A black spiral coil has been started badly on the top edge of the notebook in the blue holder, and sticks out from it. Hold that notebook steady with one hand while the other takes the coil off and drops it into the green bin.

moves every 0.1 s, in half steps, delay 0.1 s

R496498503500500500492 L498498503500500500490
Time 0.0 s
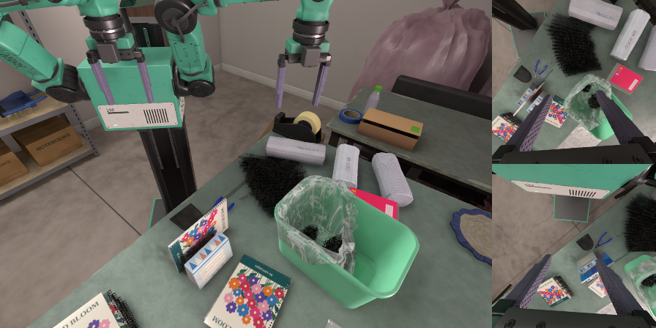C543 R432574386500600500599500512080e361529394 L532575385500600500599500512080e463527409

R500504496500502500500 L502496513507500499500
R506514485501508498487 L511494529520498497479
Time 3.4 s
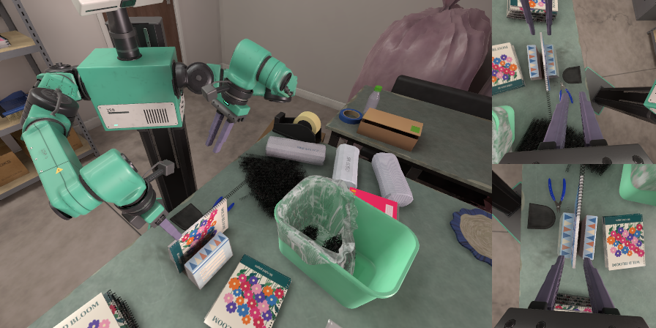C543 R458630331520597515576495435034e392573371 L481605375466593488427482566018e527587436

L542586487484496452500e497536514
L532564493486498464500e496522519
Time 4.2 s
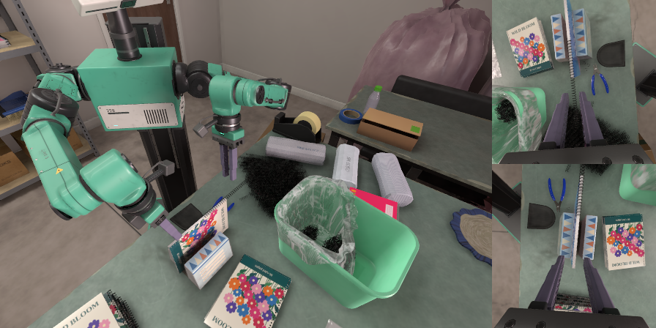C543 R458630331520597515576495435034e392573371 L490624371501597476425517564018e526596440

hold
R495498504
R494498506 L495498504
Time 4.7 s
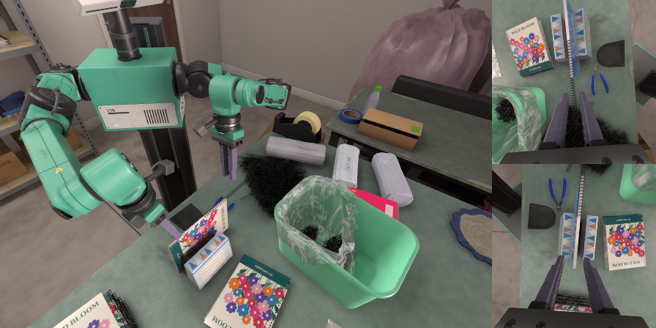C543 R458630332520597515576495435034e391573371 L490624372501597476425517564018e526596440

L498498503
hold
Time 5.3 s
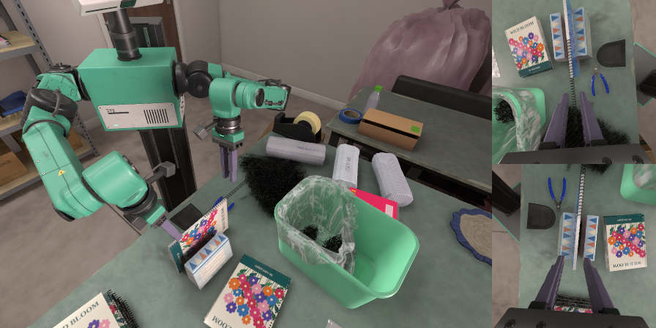C543 R459632332520597515576495435034e391573371 L490627371501597476425517564018e526597441

R512552507500500500493 L501548489
R509548508 L502544492
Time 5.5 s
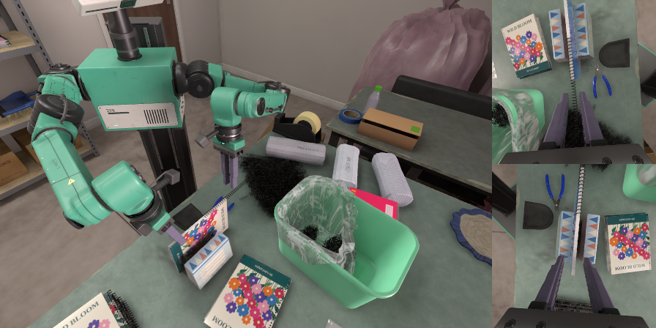C543 R460638332520597515576495435034e393577371 L491632369501597476425517564018e525599441

R506540510 L501536494
R502528508500500500493 L499526497
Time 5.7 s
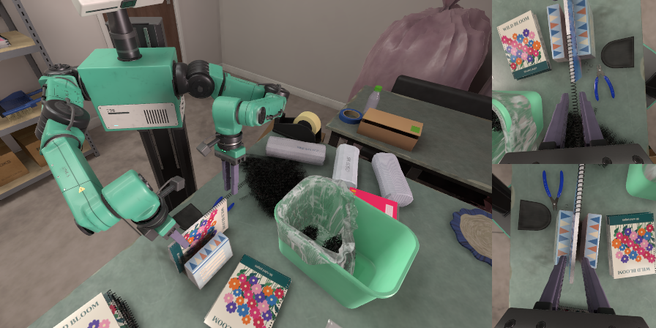C543 R461644333520597516576495435027e395580372 L491637368501597476425517564018e525601442

R499518506 L498516499
R498508503500500500493 L497506501
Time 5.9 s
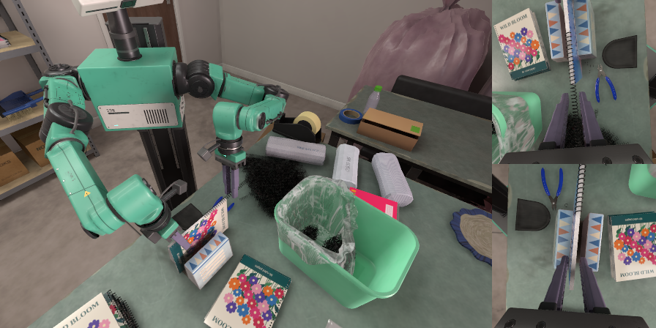C543 R462647333519597516576495435020e396583372 L491640368501597476425517564018e524602442

R498502503
R498502503498500499495
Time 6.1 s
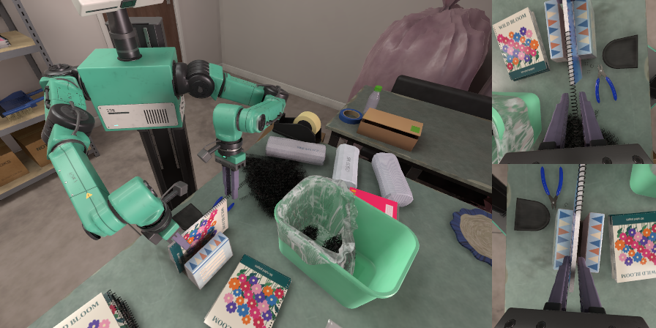C543 R462647333519597516576495435013e396584372 L491640368501597476425517564018e524602443

L499498502
R496502503500500500497
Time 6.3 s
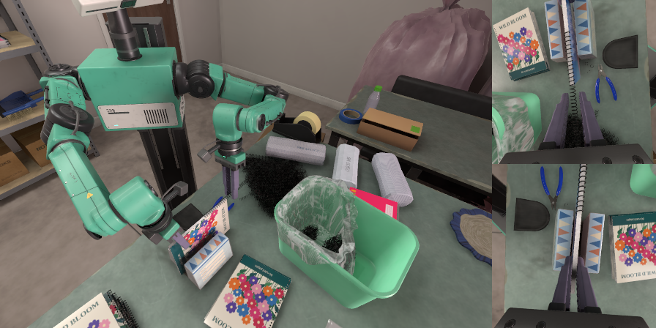C543 R462648333519597515576495435007e396583372 L491640368501597476425517564018e524602443

hold
R498504503
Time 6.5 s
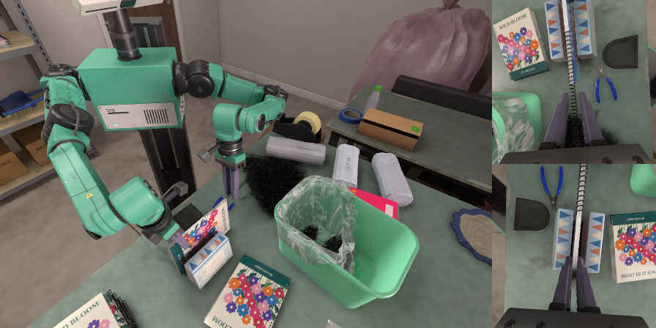C543 R462648333519597515576495435006e396584372 L491640368501597476425517564018e524602443

hold
hold
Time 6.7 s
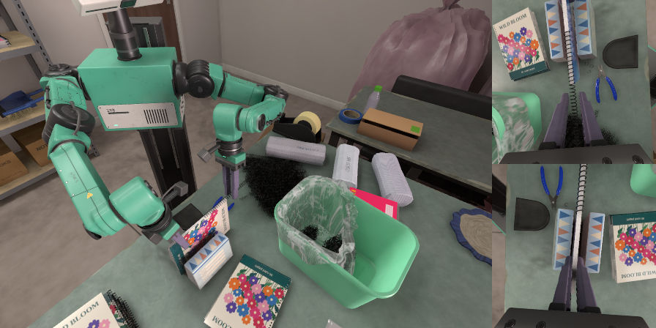C543 R462648333519597515576495435006e397584372 L491640368501597476425517564018e524602443

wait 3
L500498500
hold
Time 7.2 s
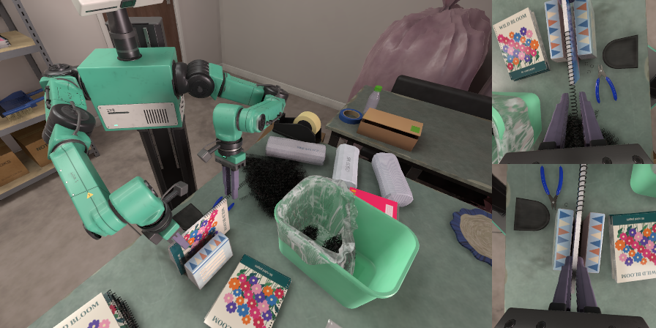C543 R462648333519597515576495435006e397584373 L491640368501597476425517564018e524602443

hold
L497500501
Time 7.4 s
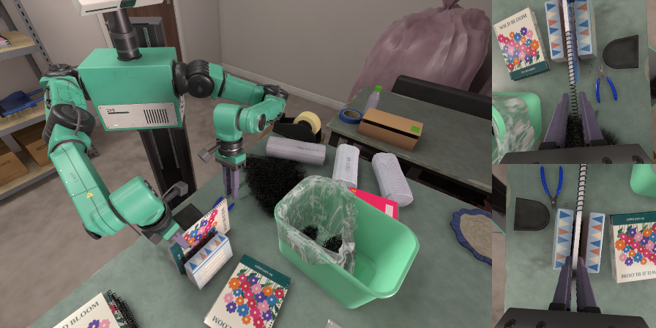C543 R462648333519597515576495435006e397584373 L492640368501597476425517564018e524602443

L493500505501498498500
L491504508
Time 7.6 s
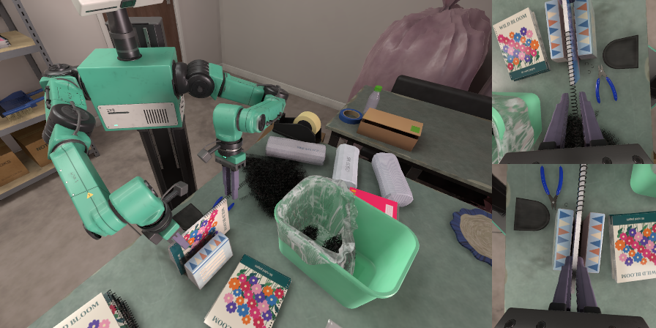C543 R462648333519597515576495435006e397584373 L491640368502597476425517564018e524602442

L499522506
L506542506
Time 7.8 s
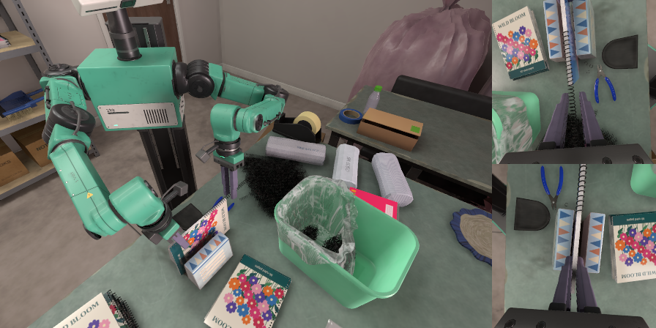C543 R462648333519597516576495436006e397584373 L491641368503597476425518563018e524602442

L510552506
L511552504
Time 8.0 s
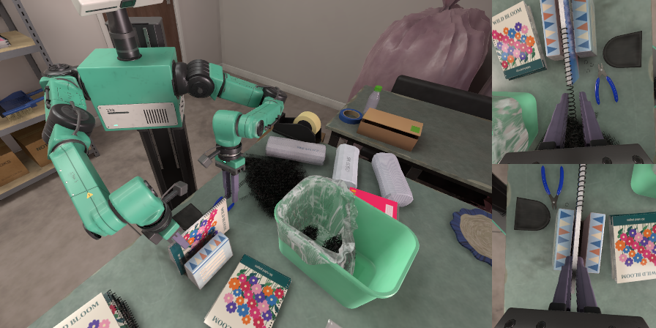C543 R462648333519597516577495436006e397584373 L492647369502597476425518563018e523604444

L511550504
L512546500
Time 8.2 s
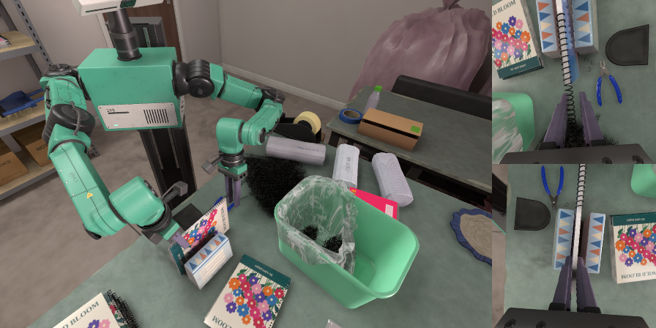C543 R462648333519597516577495436006e397584373 L493653369502597476425517563018e522607447

L509526484
L505502471
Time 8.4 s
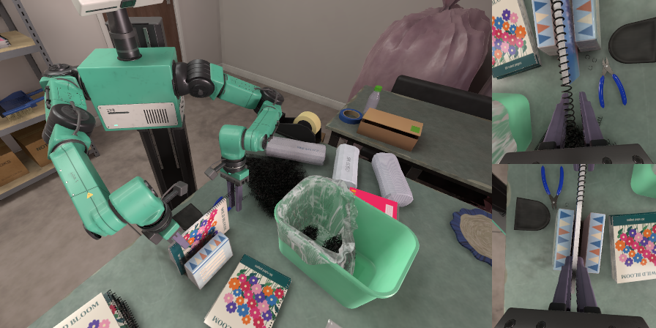C543 R462648333519597516576495436006e397584373 L494657369502597476425517564018e521608449

L501474482
R496506503 L499454502
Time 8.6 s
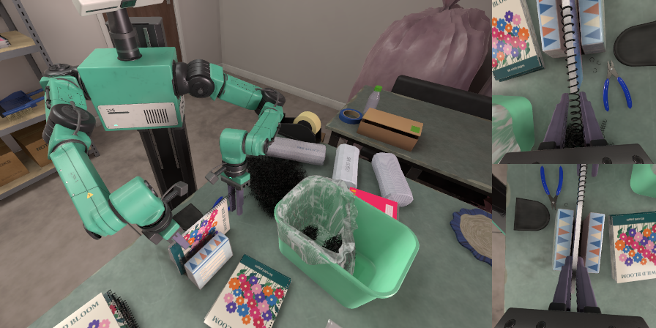C543 R462648333519597516576495435006e397584373 L495657365502597476425517564018e522607445

L498446515
L498446515
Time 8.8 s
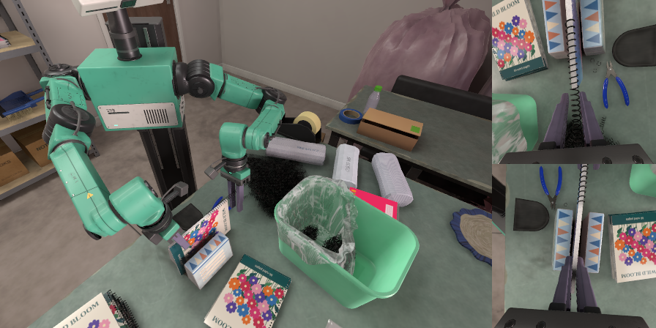C543 R462648333520597515576495435006e397584373 L495651366502597476425518563018e523606445

L498448512
L496452511
